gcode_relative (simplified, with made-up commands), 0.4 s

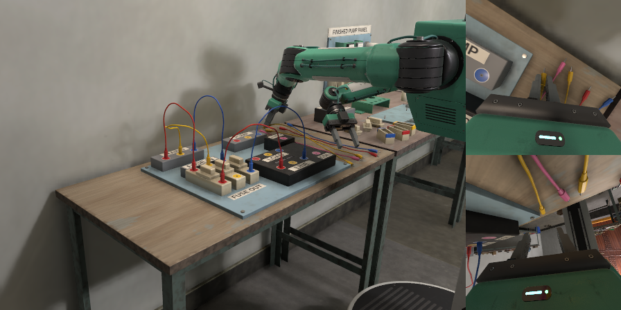R 406 20 61, -71 34 -62, -43 -90 0, 56. L 802 33 46, 33 16 -93, 44 -90 1, 11. Base. Camera -464 1300 558, 71 -61 -34, -64 -76 2

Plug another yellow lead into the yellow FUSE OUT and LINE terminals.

T1 G91 G1 X-1.2 Y-0.1 Z-8.8 A0.0 B0.1 C0.5 S17.9
T2 G91 G1 X0.5 Y0.2 Z0.0 A-0.1 B0.1 C-0.1 S0.0
